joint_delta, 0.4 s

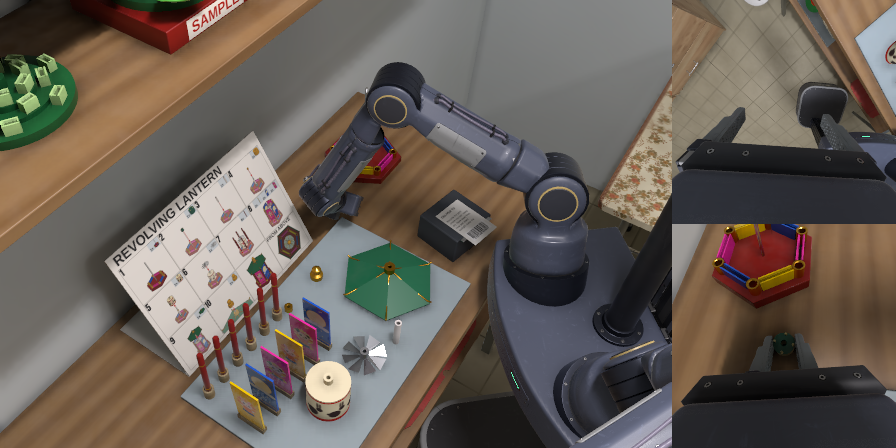R joints 17 59 -16 88 -62 54 -31, 390 -507 17, -36 -56 -74, -84 54 0, 30. L joints 13 4 -9 88 -18 82 -20, 373 427 374, 0 0 -100, 0 -100 0, 110. Torso joints 576. Base. Camera 603 616 1257, -11 -64 -76, -99 15 1

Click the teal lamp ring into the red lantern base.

R496484501509503505493470 B500500500
